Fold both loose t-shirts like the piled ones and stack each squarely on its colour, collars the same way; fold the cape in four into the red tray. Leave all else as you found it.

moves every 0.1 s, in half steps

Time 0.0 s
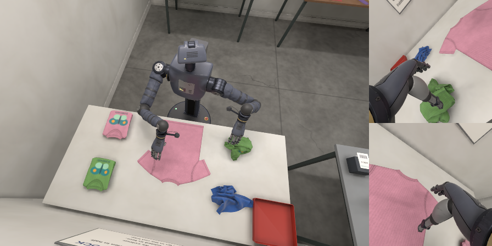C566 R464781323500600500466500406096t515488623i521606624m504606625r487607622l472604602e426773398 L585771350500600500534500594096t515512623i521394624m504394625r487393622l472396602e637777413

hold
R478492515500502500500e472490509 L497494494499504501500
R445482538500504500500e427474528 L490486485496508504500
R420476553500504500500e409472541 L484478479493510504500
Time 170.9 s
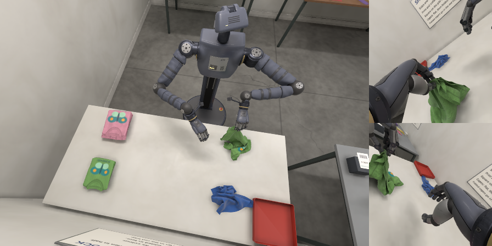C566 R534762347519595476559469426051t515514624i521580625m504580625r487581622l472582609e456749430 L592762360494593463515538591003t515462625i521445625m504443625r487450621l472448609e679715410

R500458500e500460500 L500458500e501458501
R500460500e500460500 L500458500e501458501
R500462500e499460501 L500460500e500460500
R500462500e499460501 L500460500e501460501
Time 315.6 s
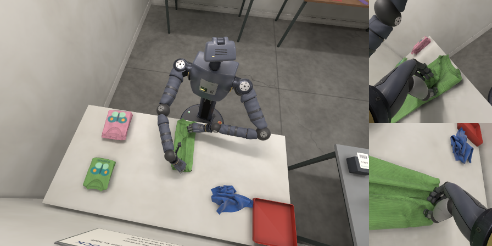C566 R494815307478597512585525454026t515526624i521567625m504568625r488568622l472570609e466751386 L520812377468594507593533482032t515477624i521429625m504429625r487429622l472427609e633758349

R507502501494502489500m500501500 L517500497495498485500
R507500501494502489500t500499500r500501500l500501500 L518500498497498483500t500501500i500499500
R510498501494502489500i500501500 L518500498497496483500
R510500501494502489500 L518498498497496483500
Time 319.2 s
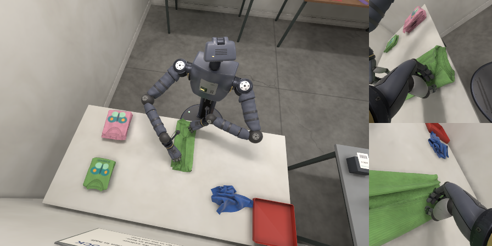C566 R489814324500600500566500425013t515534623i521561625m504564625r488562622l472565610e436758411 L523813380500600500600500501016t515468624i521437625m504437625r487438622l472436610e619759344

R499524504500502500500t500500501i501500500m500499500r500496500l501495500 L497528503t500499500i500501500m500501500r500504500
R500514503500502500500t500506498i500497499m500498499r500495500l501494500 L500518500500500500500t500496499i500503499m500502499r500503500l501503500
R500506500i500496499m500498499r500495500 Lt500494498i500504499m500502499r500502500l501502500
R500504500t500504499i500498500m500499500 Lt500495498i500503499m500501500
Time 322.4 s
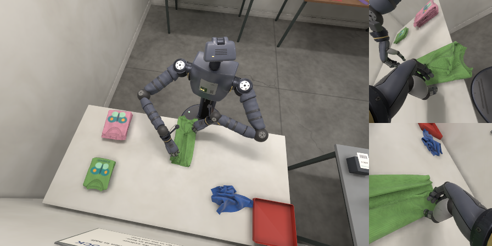C566 R485805331501600502555501417026t515526624i521567625m504568625r488568622l473570610e429754418 L530802375500600502598500519027t515474624i521432625m504432625r487431622l472429610e627754344

R486486474501508499500t500496500i500504500m500504500r500503500l500503500 L503480415500476500500t500504500i500497500m500497500r500497500l500497500
R486490474501508499500r500503500l500503500 L497482412500476500500m500498500r500498500
R486492474503508500500t500496500i500503500m500504500r500504500l500504500 L493486411503476500500t500504500i500497500m500497500r500497500l500497500
R487494476503508500500m500502500 L489490415503478500500
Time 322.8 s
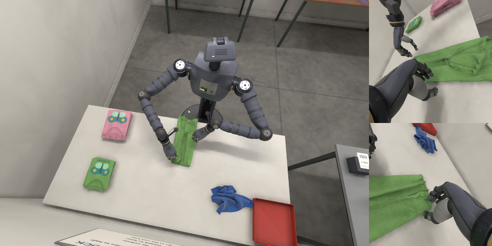C566 R482803325502600503550502414034t515522624i521571625m504572625r488572622l473574610e431752415 L529799356499600503593500536034t515478624i521429625m504429625r487428622l472426610e631749344

R491496478501508499500i500502500m500502500 L485494423501478501500i500497500m500497500r500498500l500497500
R491498480501508499500r500501500 L481496430500478500500
R494500483501506499500t500498500i500502500m500502500r500501500l500502500 L477500434501480499500t500502500i500498500r500498500l500498500e477494489
R497502483501506499500r500501500 L475504436503482500500m500499500e474494489
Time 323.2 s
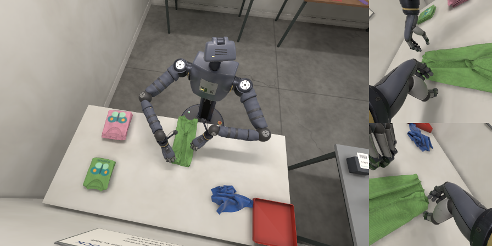C566 R480802321503600505546503411038t515520624i521573625m504574625r488574622l472576610e432752412 L524799341499600505587499550038t515480624i521426625m504426625r487426622l472424610e628748343

R497506483501506499500i500502500r500502500 L477506437503482500500t500502500i500499500m500499500r500498500l500498500
R497506483503506500500m500501500 L477510437503480500500i500499500
R499506483503506500500t500498500i500502500m500501500r500502500l500501500 L475510436503480500500t500502500i500498500m500498500r500499500
R501508484501506499500i500501500m500501500 L475514436503482500500t500501500i500499500m500499500r500499500
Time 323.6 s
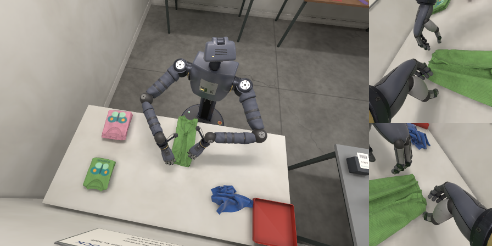C566 R480804318504600506542504409041t515519624i521575625m504575625r488576622l472577610e435752409 L519801327498600507579497562041t515482624i521425625m504425625r487425622l472422610e621749341

R501512484501504499500i500501500m500502500r500501500l500502500 L476518438501482499500t500502500i500498500m500498500r500498500l500499500
R502514486501504499500i500501500r500501500 L474522440500482500500i500499500
R505514486501506499500t500498500m500502500r500502500l500502500 L473522439501482501500t500502500i500498500l500498500
R505516486503506500500i500501500 L471524437503482500500i500499500m500499500r500499500e453506494
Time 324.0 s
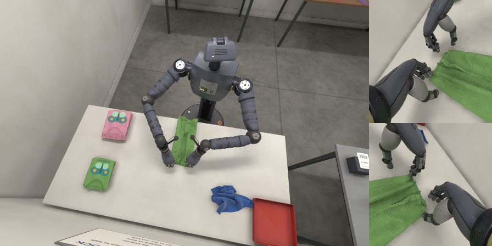C566 R481807314506600507538505408044t514517624i521576625m504577625r488577622l472579610e437754407 L513805313497600509570495571045t515483624i521423625m504423625r487423622l472421610e613751340

R507516487503506500500r500501500 L471526443503482500500e452506496
R504510493 L482518464500488500500e469504498
R501504499
hold
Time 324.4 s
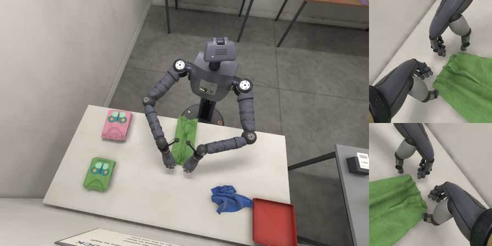C566 R481809313506599509536506407046t514516624i521577625m504577625r488578622l472580610e440754405 L510809307497599510565494576045t515484624i521423625m504423625r487422622l472420610e606752339

hold
hold
hold
R501508501 L500508500
